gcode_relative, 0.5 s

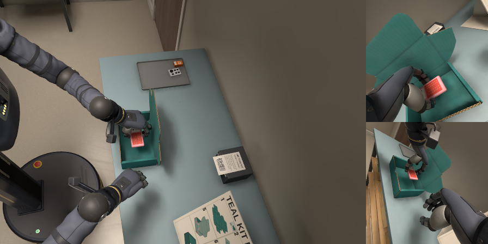R 435 -261 998, 16 4 -99, 74 66 14, 21, tips 15 29 125, 21 65 126, 4 65 126, -12 66 122, -27 68 109. L 488 -60 959, 0 0 -100, -100 2 0, 44, tips 16 -18 124, 24 -77 125, 7 -77 125, -10 -43 56, -22 -42 51. Camera 429 -511 1873, 24 45 -86, 96 -25 14

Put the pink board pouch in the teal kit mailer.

T1 G91 G1 X0.0 Y0.0 Z0.0 A0.0 B0.0 C0.0 S22.0
T2 G91 G1 X-1.0 Y-23.6 Z-66.7 A-0.1 B0.1 C-1.6 S28.8
